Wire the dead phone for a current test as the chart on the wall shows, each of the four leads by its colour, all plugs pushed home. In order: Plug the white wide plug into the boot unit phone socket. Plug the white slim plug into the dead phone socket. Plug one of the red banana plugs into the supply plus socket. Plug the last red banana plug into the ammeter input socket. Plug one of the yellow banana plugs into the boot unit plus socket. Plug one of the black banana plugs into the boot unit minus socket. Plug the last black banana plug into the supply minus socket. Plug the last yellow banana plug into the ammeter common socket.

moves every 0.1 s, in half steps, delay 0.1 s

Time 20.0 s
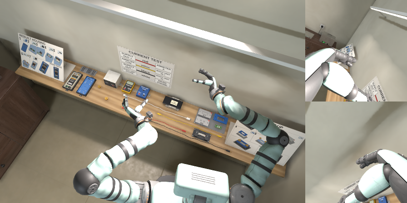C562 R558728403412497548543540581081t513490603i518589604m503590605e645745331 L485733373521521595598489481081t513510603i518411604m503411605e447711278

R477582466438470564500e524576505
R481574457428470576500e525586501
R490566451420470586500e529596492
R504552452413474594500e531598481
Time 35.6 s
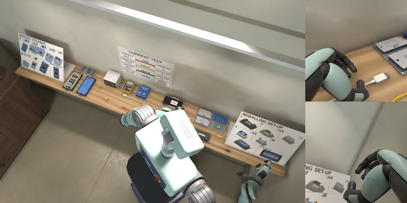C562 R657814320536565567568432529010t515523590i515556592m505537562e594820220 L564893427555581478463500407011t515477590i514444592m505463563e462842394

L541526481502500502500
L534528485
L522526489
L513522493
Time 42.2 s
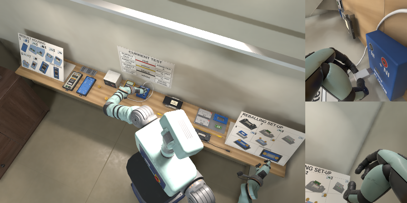C562 R657814321536565567568432529010t515523590i515556592m505537562e594820220 L488886483534554577407507537006t516475591i516450592m506462553e439820402

hold
L502496498
hold
hold
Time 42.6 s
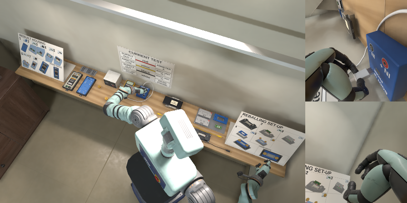C562 R657814321536565567568432529010t515523590i515556592m505537562e594820220 L488886483534554577407507537006t516475591i516450592m506462553e439820402

L500502502511504502500
L501508504519506504500
L501504504
hold
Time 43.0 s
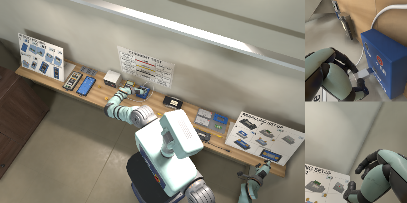C562 R657814321536565567568432529010t515523590i515556592m505537562e594820220 L488887483536548580408502539006t516475591i516450592m506462553e440822402

hold
hold
L502500500502500502500
L500502500
L500502500
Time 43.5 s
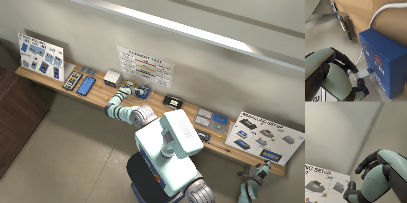C562 R657814321536565567568432529010t515523590i515556592m505537562e594820220 L488888484535547581408501539006t516475591i516450592m506462553e440822402

L502502498
L502504498
L500504500
hold
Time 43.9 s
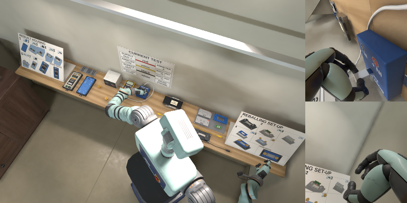C562 R657814320536565567568432529010t515523590i515556592m505537562e594820220 L488889484535547581408501540006t516475591i516450592m506462553e441823402

Lt500495498
Lt500494497i501506497
Lt500493497i501507497
L500498502500498500500t501490496i502509495
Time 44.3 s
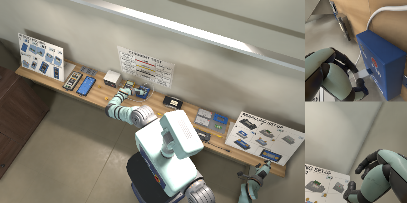C562 R657814320536565567568432529010t515523590i515556592m505537562e594820220 L488889483535547581408501539006t515474591i516450592m506462553e441823402

Lt502484492i503515491
L500500502t503478487i504520485
hold
L500500502t503477486i505521485
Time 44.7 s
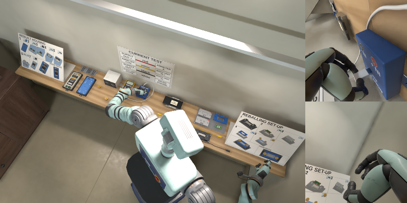C562 R657814320536565567568432529010t515523590i515556592m505537562e594820220 L488889484535547581408501539005t516474591i515450592m506462553e441823402

L500504502
L502506502
L500508502
L498510502
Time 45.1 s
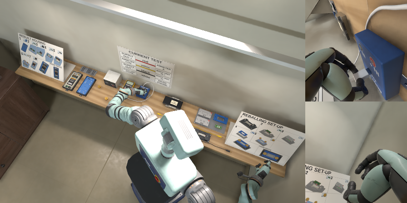C562 R657814320536565567568432529010t515523590i515556592m505537562e594820220 L488890484535547581408501539005t515474591i515450592m506462553e442824402

L498510502
L498510502
L498510500
hold
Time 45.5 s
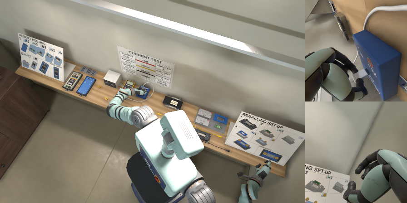C562 R657814320536565567568432529010t515523590i515556592m505537562e594820220 L488890484535547581408501539005t514474591i515450592m506462553e443824402

L500510500
L502510502
L500510502
L499508504
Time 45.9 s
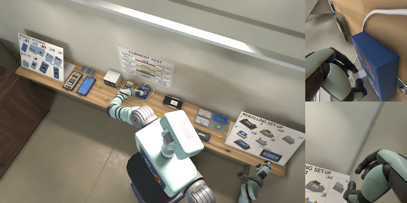C562 R657814320536565567568432529010t515523590i515556592m505537562e594820220 L488891484535547581408501539005t514474591i515450592m506462553e443825402

hold
hold
hold
hold
hold
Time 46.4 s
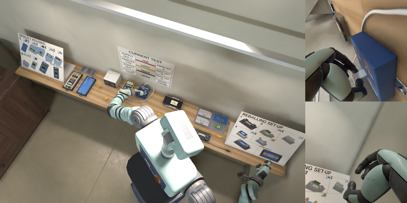C562 R657814320536565567568432529010t515523590i515556592m505537562e594820220 L488892484535547581408501539005t514473591i515450592m506462553e444825403

L500506502
L500508502
hold
L498510502
hold
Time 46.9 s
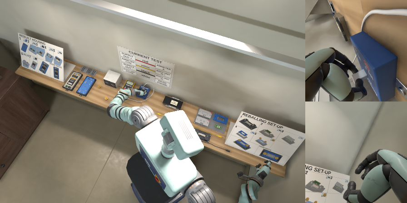C562 R657814320536565567568432529010t515523590i515556592m505537562e594820220 L488892484535547581408501539005t514473591i515450592m506462553e444825403

hold
R491510494499504515500 L500502502t503488494i502512493
R481524479498508529500 L502496500t501500500i500501500
R478530474498508531500 L502494500502500500500t500501500i500499500
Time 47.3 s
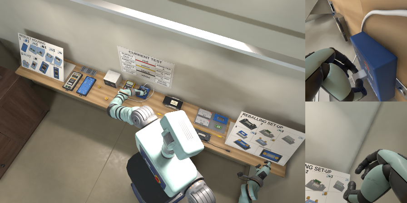C562 R656816319534567566571436528010t515523590i515556592m505537562e593819219 L488892484535547581408501539005t513474591i515450592m506462553e444825402

R479530470499510533500 Lt500502500i500498500
R481532467501510533500 L502496498t500502500i500497500
R481532469503510532500 L501494496t500503500i500497500
R481530469505512532500 L498490488t500506499i499493499m500501503
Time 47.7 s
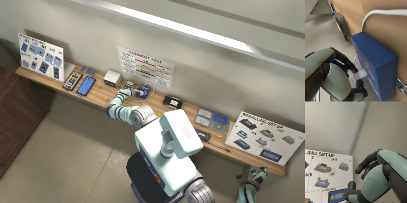C562 R650823312521574564586455523010t515523590i515556592m505537562e588816214 L488891484535546582408501539008t513476591i515448593m506462553e443825402

R481530469505512532500 L492486481498498500500t500504500i499495499m500500505
R481530469505512532500 L490484480492486502500t500502500m500500505
R481528469506512529500 L492484479487474505500m500500505
R479530470508512529500 L493484477483468506500t501499500m500500504
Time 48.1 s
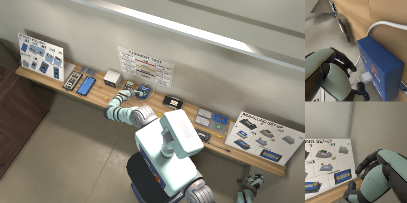C562 R646830306509575566597477513010t515523590i515556592m505537562e583814210 L486889480530549582406501534015t513480591i514442592m506463557e438822397

R482528473508512527500 L494482479482468504500m500501504
R490518484503508516500 L492482481482468502500
L492486483480468502500
L495488485480468500500
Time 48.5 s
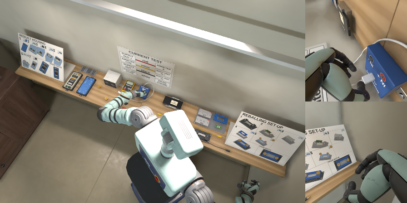C562 R641836300501572569600495504010t515523590i515556592m505537562e577812207 L483886474506563578400501507014t514480591i514442592m506464562e429813392

L495486487482468500500
L494486489482468500500
L494486489481468498500
L494486489483468495500
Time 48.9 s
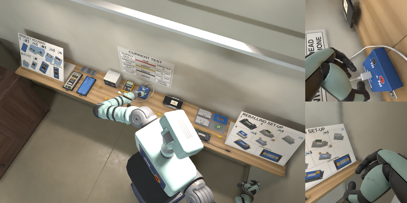C562 R641836300501573569600495504010t515523590i515556592m505537562e577812207 L481884472490572568401501484014t514479591i514442592m506464562e427807394

L494486491482470493500
L494488491482470493500
L496488493482468493500
L497486495484468491500
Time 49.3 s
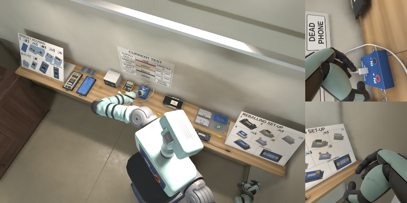C562 R641836300501573569600495504010t515523590i515556592m505537562e577812207 L479882468478582553408501461014t514479591i514442592m506464562e425801397

L495488495484468491500e498484509
L495488495483468489500e498484509
L495488495485468489500e498492502
L495488495485468489500
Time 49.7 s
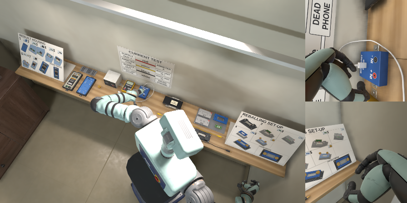C562 R641836300501573569600495504010t515523590i515556592m505537562e577812207 L477880466474590534423501437014t514479591i514442592m506464562e425797399

L495488495487468486500
L495490497489468486500
L495490497489468486500
L496488499489468484500
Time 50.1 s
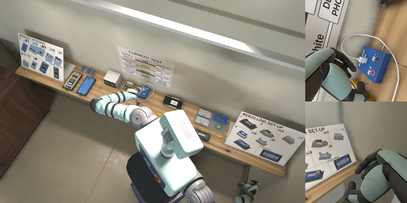C562 R641836300501573569600495504010t515523590i515556592m505537562e577812207 L476878465477596518441501419014t514479591i514442592m506464562e424798397

L496490499490468484500
L496490499492468483500
L495490497492468483500
L495490497492468483500
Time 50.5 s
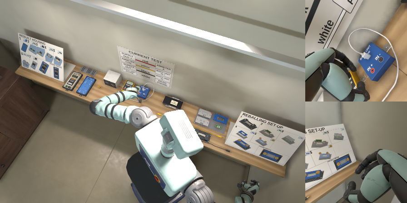C562 R641836300501573569600495504010t515523590i515556592m505537562e577812207 L475876464485599508460501408014t514479591i514442592m506464562e424799395

L496490499494468481500
L496490499496468480500
L496490499498468482500e501520475
L498492498500468482500e503522473
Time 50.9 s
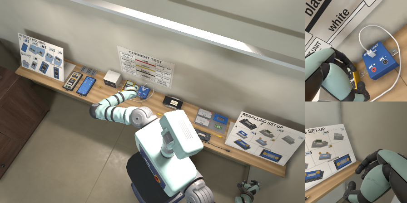C562 R641836300501573569600495504010t515523590i515556592m505537562e577812207 L474875463499600501485501401014t514479591i514442592m506464562e423803390

L498492498500468482500
L496490499500468482500
L496492499502468481500
L496492499505468483500
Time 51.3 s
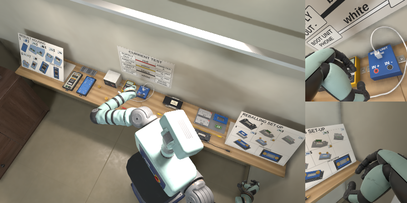C562 R641836300501573569600495504010t515523590i515556592m505537562e577812208 L473873463514599502510501401014t514479591i514442592m506464562e424808383

L497492496505468483500
L497492496507468482500
L498492498507468482500
L498492498508468482500
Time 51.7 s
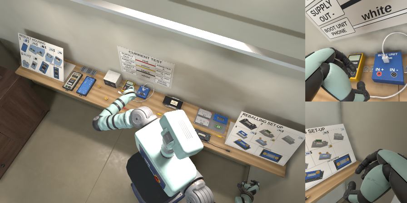C562 R641836300501573569600495504010t515523590i515556592m505537562e577812208 L472871462526596511535501406014t514479591i514442592m506464562e428816375

L497492496509468484500
L497492496509468484500
L497492496511468485500
L497492496513468485500e537538464
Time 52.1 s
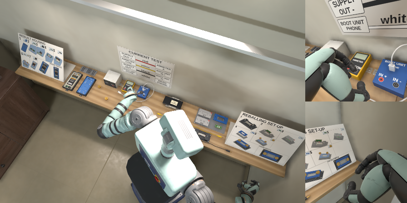C562 R641836300501573569600495504010t515523590i515556592m505537562e577812208 L472870462535591524557500418014t514479591i514442592m506464562e434825367

L497492495514468487500e540534465
L496490493514470487500
L494488493512472489500e535522470
L497494496507482494500e518512486
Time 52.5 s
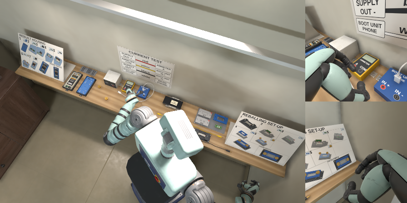C562 R641836300501573569600495504010t515523590i515556592m505537562e577812207 L471868461537583542575500434014t514479591i514442592m506464562e443833358

hold
hold
L500498502
hold
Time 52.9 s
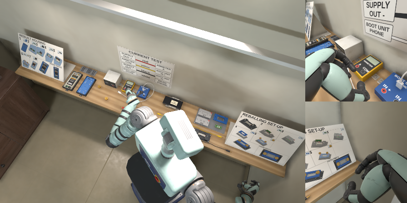C562 R641836300501573569600495504010t515523590i515556592m505537562e577812207 L470867460535581547580500440014t514479591i514442592m506464562e445834357

hold
R502498502
R503496504 L503500504
hold
hold
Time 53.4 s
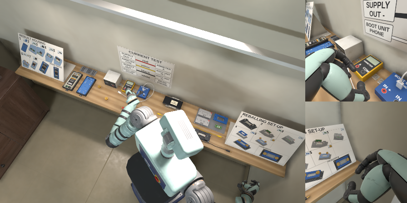C562 R642836300501573569600495504010t515523590i515556592m505537562e577812208 L470867460535581547580500440014t514479591i514442592m506464562e445834357

L500498502
hold
B498503500
B492512499
B483524499
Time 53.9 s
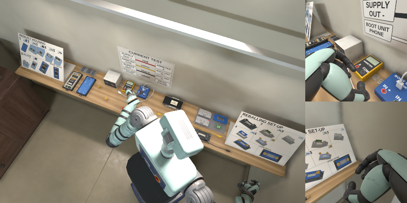C562 R641836300501572569600495504010t515523590i515556592m505537562e577812208 L470867461535581547580501440014t514479591i514442592m506464562e445834357

B476535499
R479488508500500498500 B471542499
B469545499
B470544499
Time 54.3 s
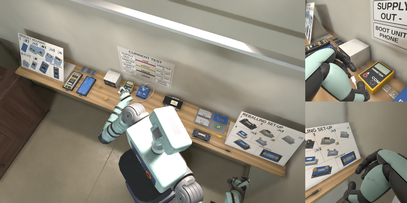C562 R626836306501572569600495504010t515523590i515556592m505537562e560813214 L455867467535581547580501440014t514479591i514442592m506464562e429834364

B473538499
R515506495 B480529499
B488517500
hold
